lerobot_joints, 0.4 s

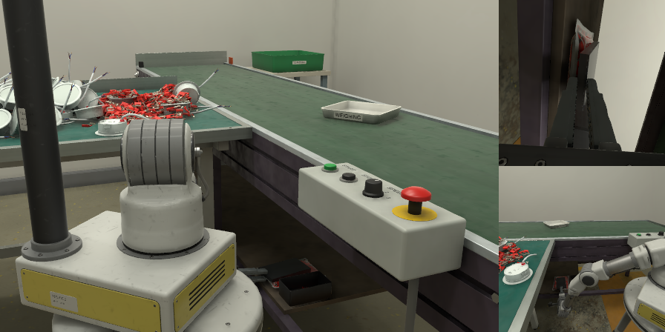R joints -27 113 -1 46 70 -69 70, 630 69 28, 78 -59 -21, 17 -13 98, 11. Torso joints 22. Camera -644 -438 769, 88 38 -29, 39 -92 0
{"j1.pos": -27.2, "j2.pos": 113.3, "j3.pos": -0.8, "j4.pos": 45.9, "j5.pos": 70.3, "j6.pos": -69.2, "j7.pos": 70.3, "grip.pos": 14, "t1.pos": 22.4}

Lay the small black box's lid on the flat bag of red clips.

{"j1.pos": -27.2, "j2.pos": 113.2, "j3.pos": -0.8, "j4.pos": 45.9, "j5.pos": 70.3, "j6.pos": -69.2, "j7.pos": 70.3, "grip.pos": 28, "t1.pos": 22.4}
